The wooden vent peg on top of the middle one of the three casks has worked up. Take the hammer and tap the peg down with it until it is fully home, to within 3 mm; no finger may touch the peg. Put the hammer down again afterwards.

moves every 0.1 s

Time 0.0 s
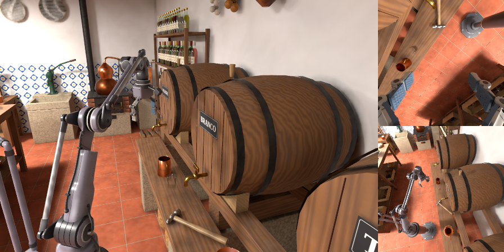C519 R450576511499600504444503417106

hold
R502507499499500499500
R505518498498500497478
R508531498496500495500
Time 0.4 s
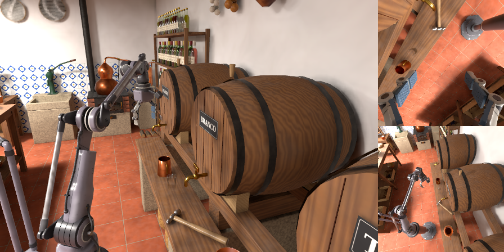C519 R451582510502600502444503417087

R511541497495500494500
R513547496494500493500
R514551495493500492500
R514552496493500492500
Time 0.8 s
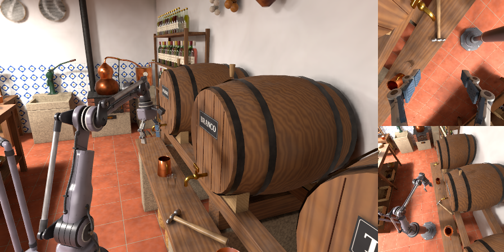C519 R457603509514599493444502417084

R515552496493500492500
R515552496494500492500
R515552496494499492500
R514552496493499492500
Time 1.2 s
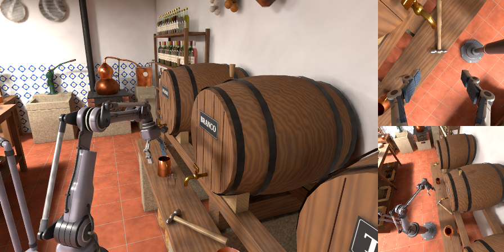C519 R464627507526595484445501417084

R514551495493500492500
R515551495494500492500
R515552495494500493500
R514551494495500493500
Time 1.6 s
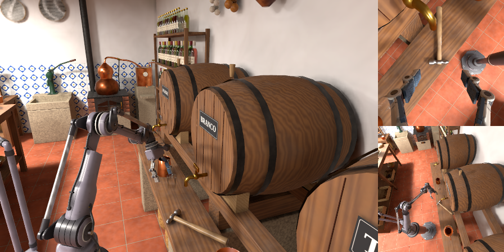C519 R470650505537590475445500417084

R514551494495500493500
R514551493495500493500
R515551492495499493500
R515546492496499494500
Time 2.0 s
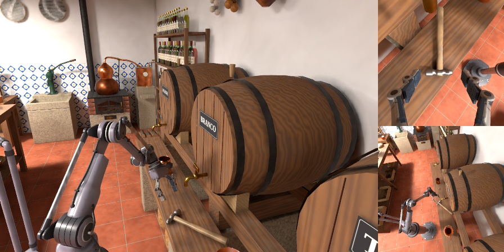C519 R477673502547583470446500416084

R514540492498500496500
R511531493499500498500
R509522495
R505513497
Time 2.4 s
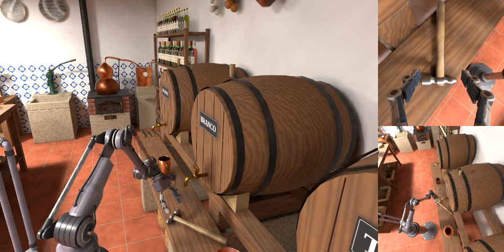C519 R482685499549581468446500416084

R502505499500500500500
hold
hold
R501502499
R506511497
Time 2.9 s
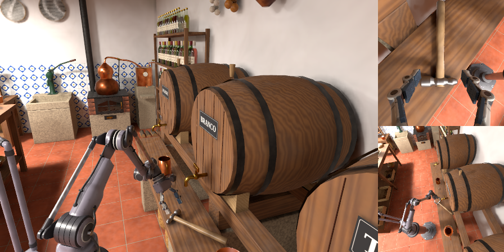C519 R482686499549581468446500416084

R511521494500499500468
R513526492
R513526493
R510521495
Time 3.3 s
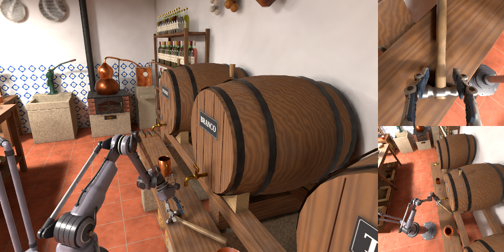C519 R487696496550581469447500415052

R506513496
R503506498
R501502499
hold
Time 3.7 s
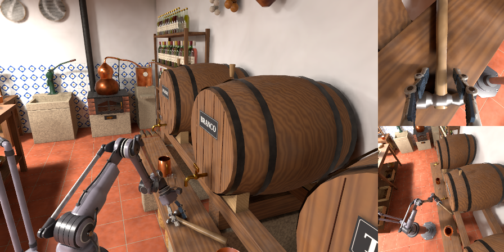C519 R489700495550581469447500415052

R500500500500500500460
R500500500500500500460
R500500500500500500460
R500500500500500500470
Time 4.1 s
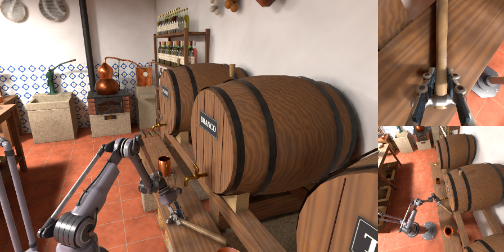C519 R489700495550581469447500415023

hold
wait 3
R498488498500500499500
R495476496500501498500
R489466491499501494500
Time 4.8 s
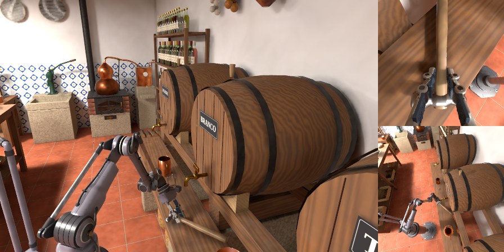C519 R489697494550581469447501416023

R483458486499501491500
R480454481499500488500
R479454479497500487500
R478454480496500486500
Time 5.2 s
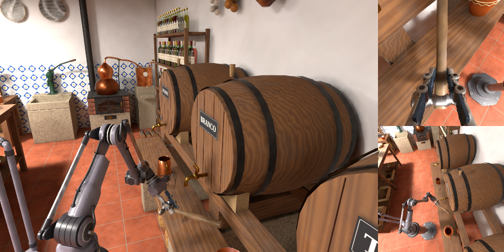C519 R480676486563570467447508416023

R479453481496499485500
R482451482495497485500
R484449484493496486500
R487448487492495486500
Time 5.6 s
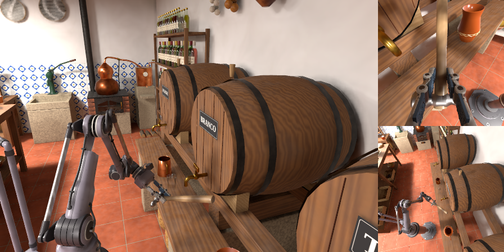C519 R473658479576555465452513413023

R490447490491493486500
R494446493490492486500
R497445496489492487500
R499445499488492488500
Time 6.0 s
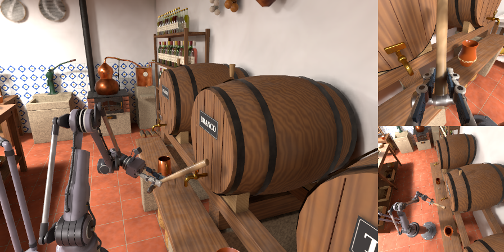C519 R469631475590531469465508406023

R500446501487492488500
R502447502486491489500
R503446504486491490500
R504446505486492490500
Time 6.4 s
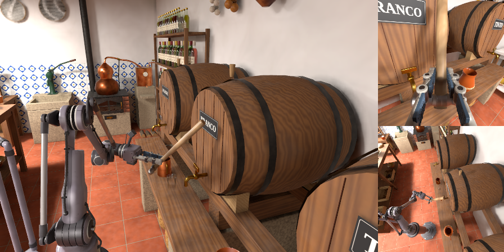C519 R469608476597510478479493403023

R506445507486493490500
R507445508486493491500
R507445509485493492500
R507446510485494492500
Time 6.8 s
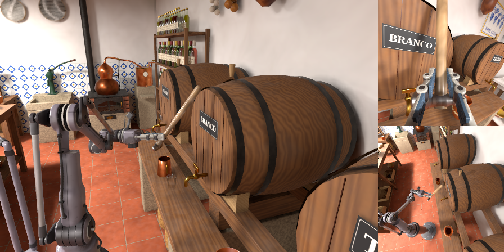C519 R472587479599496487486476404023

R508446510485495492500
R511446511484495492500
R513448513484495492500
R515449515484495493500
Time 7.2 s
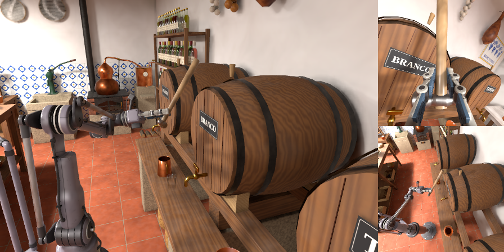C519 R476560484598482499491452413023

R517450515484496493500
R521452516484496493500
R524454518484496493500
R527456518484496493500
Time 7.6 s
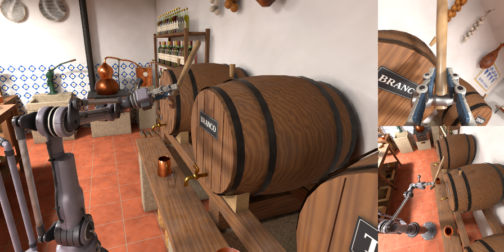C519 R485539491596474511490433427023

R530458519484495492500
R533460519484495493500
R534462520484495493500
R536465520484495493500
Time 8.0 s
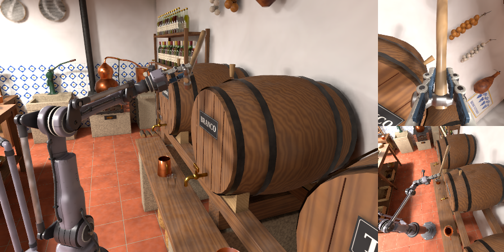C519 R499521500591468526487418445023

R538466521484495493500
R539468521484495493500
R540469521485495493500
R542470521485495494500
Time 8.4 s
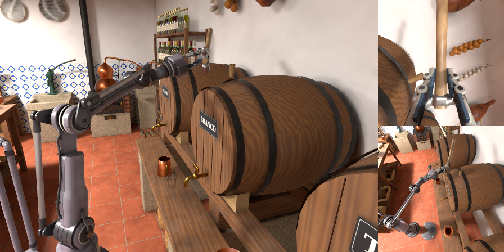C519 R516507509585467541481408465023

R542472521486495494500
R538476519487495494500
R532481515490496495500
R525486511493497496500
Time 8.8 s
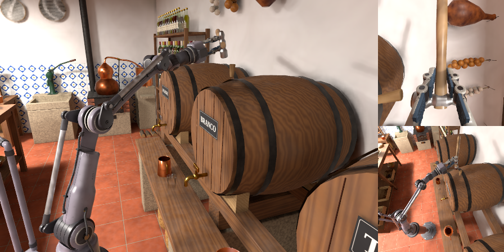C519 R532496517579470553475404483023

R517490508495498497500
R509495505
hold
R501500500
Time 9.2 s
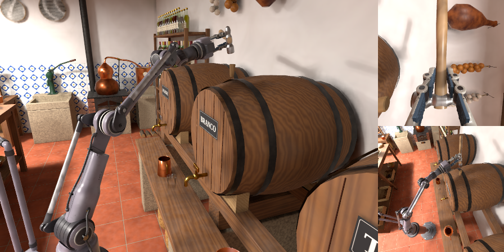C519 R537494519577471556473404488023

hold
R501500500
R506507502499500503500
R512516503497500508500
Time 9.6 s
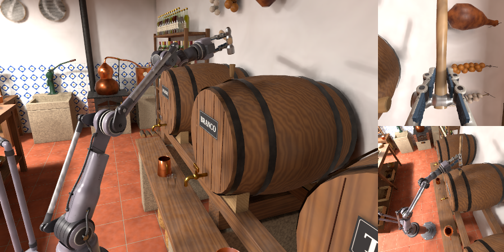C519 R538495520578473556475404488023

R512524502494500512500
R509530502493500514500
R505525503495500511500
R502511502497500506500
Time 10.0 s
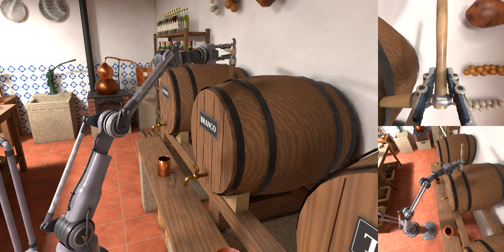C519 R542506521581492558492400497023

R499494500501500498500
R495478498505500490500
R493472498506500487500
R498491500502500496500
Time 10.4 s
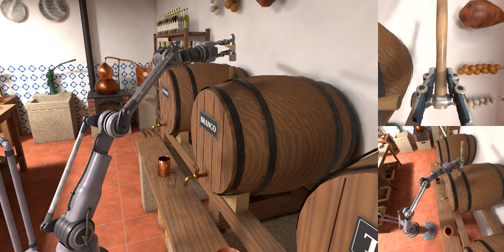C519 R540500520580482557483402492023

R504516501497500507500
R507530502494500513500
R505523502495500511500
R502509502
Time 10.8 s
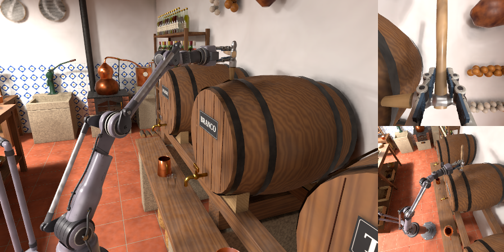C519 R542509521581496558496400498023

R498493500502500497500
R495478498505500490500
R494471497506500487500
R498492499502500496500
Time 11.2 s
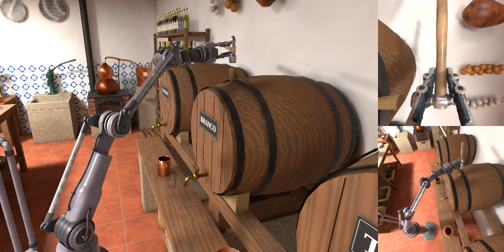C519 R541503521581487557488401494023

R503518502497500507500
R506531503494500513500
R505523502495500510500
hold
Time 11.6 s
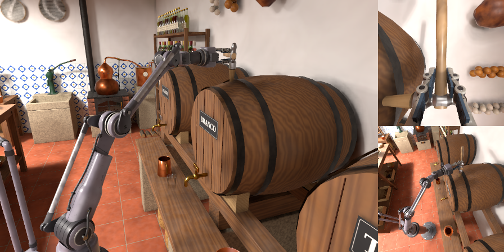C519 R542510522581498558498400500023

R501493498503500498500
R498479497507500491500
R493468497507500486500
R492467497507500485500
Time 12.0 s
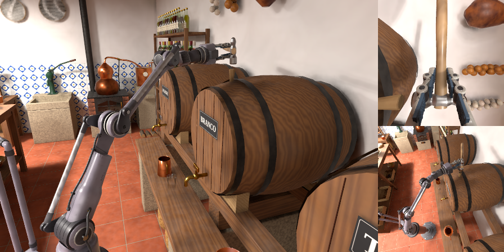C519 R541503521581486557487401494023

R495478498504500490500
hold
hold
hold
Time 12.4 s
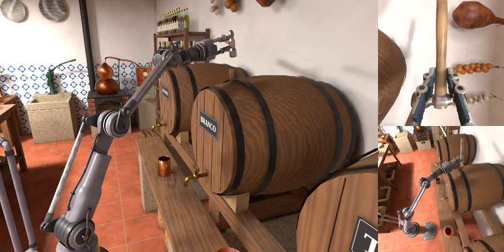C519 R540498520579477557479403490023

R490503496504501501500
R479508492507502503500
R468514488510504505500
R461518485513505506500
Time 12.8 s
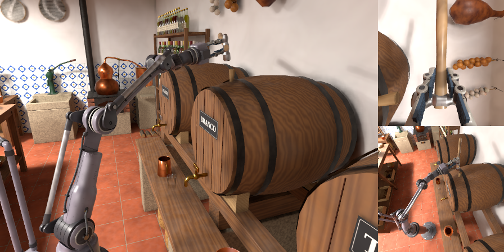C519 R532501517582475551482403481023

R457521483514505507500
R456523481515505507500
R457525481516505507500
R458527482516505507500
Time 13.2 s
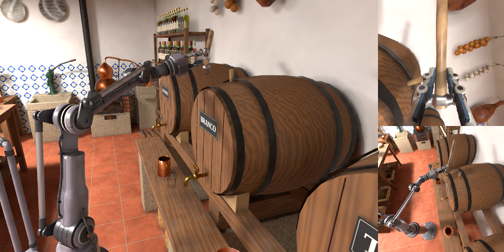C519 R515510510588474540489408463023

R459529482516505507500
R460530482517505507500
R461532482517505507500
R463535482517505507500
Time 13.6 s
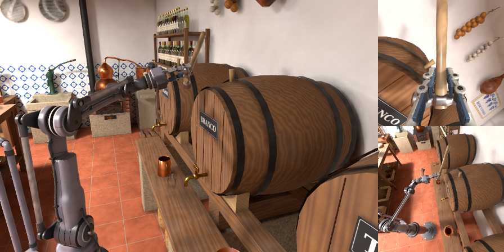C519 R495525500594476525496421439023

R466538483517505507500
R469540483517505506500
R472541484516504506500
R474544485516504506500
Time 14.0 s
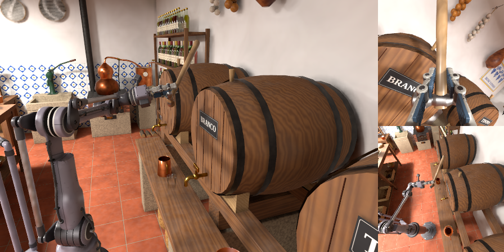C519 R481543492597481513498438421023

R478546486516505506500
R481548486516505506500
R484549487516505506500
R486550488516505507500
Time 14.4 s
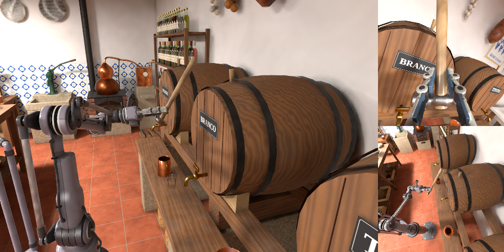C519 R473564485599488501496459409023

R489552489515506507500
R490552490514507507500
R491553491514508508500
R492553491514508508500
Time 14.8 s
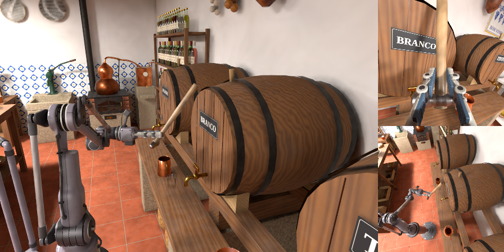C519 R468588481599500489490479403023

R493552492514508509500
R494552493513508510500
R496553494513509510500
R498553495513510510500
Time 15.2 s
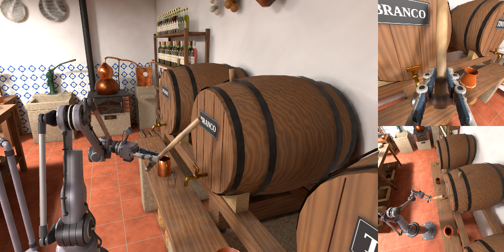C519 R465612477596517478479497402023

R499553497512510511500
R500553499511509512500
R503553501511509512500
R505553503510508513500
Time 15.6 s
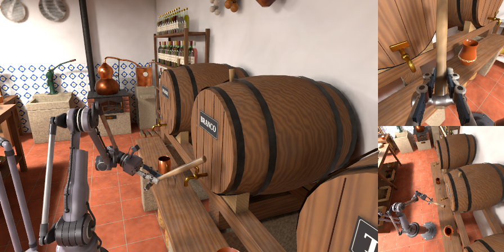C519 R466636477587538469464509407023

R509553506509508513500
R511551509508507513500
R515549512507506514500
R518547514506504514500
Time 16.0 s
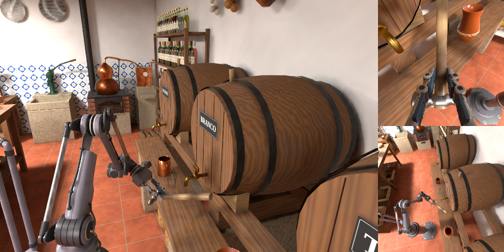C519 R471659480574558466451511413023

R521546516505503513500
R522545518504502513500
R523543519503501512500
R523542519503500511500
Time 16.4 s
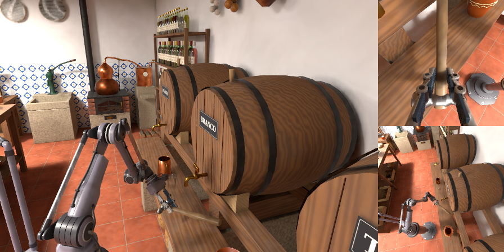C519 R481680488559573467447505416023

R521539517502500509500
R517534514501500507500
R511527509501499505500
R506521505
